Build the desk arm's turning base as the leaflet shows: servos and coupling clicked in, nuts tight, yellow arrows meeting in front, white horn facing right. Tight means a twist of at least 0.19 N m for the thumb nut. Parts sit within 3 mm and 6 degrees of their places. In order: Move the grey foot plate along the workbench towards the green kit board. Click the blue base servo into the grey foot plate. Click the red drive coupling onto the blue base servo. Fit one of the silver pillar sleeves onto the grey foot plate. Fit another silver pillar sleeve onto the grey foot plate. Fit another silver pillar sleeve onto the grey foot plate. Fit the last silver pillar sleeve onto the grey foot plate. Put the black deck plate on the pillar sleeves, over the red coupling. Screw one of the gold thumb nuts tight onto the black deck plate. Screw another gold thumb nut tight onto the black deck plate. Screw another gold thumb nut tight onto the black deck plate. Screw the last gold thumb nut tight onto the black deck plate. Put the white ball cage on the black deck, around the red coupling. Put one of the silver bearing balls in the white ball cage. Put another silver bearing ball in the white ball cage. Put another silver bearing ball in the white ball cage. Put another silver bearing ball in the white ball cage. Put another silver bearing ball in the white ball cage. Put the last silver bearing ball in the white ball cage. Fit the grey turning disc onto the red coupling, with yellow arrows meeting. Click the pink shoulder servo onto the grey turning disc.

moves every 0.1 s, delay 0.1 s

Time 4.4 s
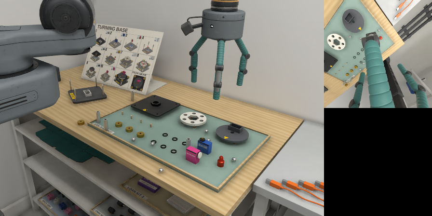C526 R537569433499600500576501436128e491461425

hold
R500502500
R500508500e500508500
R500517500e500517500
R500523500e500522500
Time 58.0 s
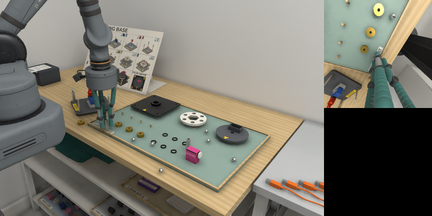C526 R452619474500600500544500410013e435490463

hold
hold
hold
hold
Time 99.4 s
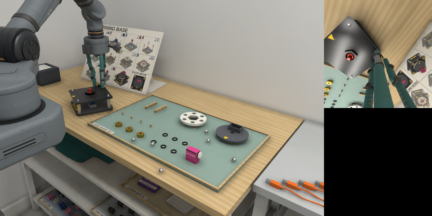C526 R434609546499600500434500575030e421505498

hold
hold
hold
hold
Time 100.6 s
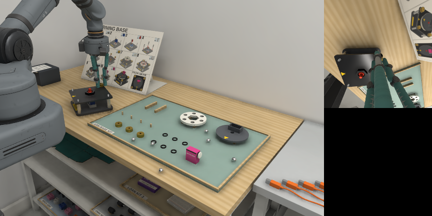C526 R434609546500600500555500584024e418508498

R500499500500556500500
R500499500500556500500
R500499500501556500500
R500499499501556500500
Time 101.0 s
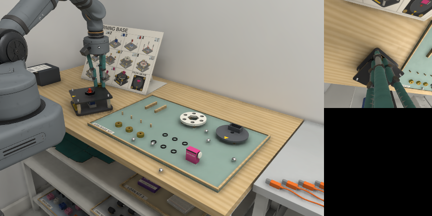C526 R434609546500600499599501516024e417510497

R500499499501556500500e496507497
R500499499500556500500
R500499499500555500500
R500499499500555500500
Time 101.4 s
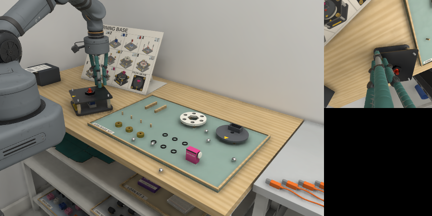C526 R434609546499600500578500438024e415513496

R500499499500556500500
R500499499500556500500
R500499499500556500500e496509496
R500499499500556500500
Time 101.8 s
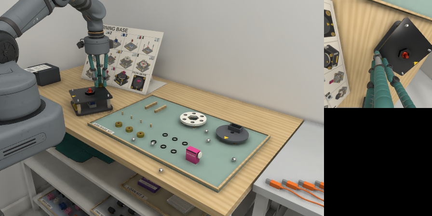C526 R434609546499600500506500400024e414516495

R500499499500556500500
R500499499500556500500
R500499499500555499500
R500499499500555499500
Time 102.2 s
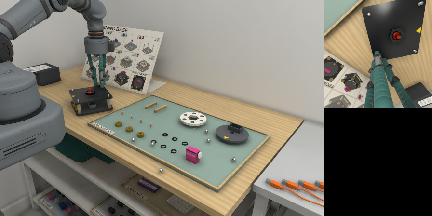C526 R434609547499600500430499428024e414518495

R500499499500556500500
R500499499500556500500e498508498
R500499499500556500500
R500499499500548500510
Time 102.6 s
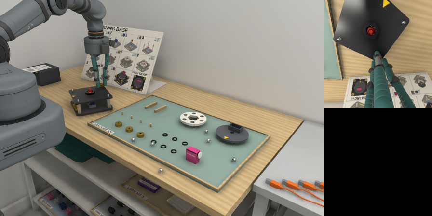C526 R434609547499600500400499503024e413522494

R500499499500510500509
R500499499500468500500
R500500500500448500500e501494501
R500501501500444500500
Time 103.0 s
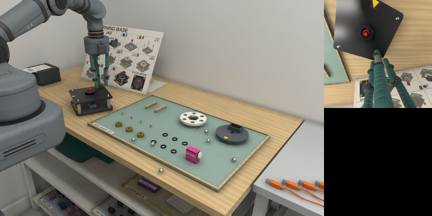C526 R434609546499600500402499479033e413520494

R500500500500444500500
R500500500500444500500
R500500500500445500500e501494500
R500500500500445500500
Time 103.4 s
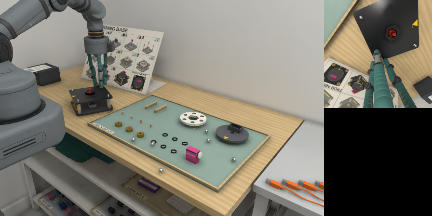C526 R434609546499600500450500414033e414517495

R500500500500444500500
R500499500500444500500
R500500500500445500500e502496502
R500500500500445500500
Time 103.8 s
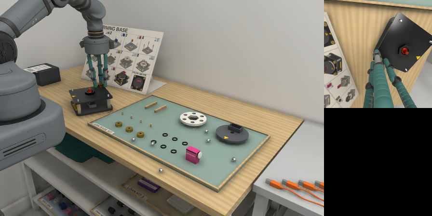C526 R434609546500600500530500405033e415515495

R500500500500445500500
R500500500499445500500
R500500500499444500500
R500500500500444500500e502496501
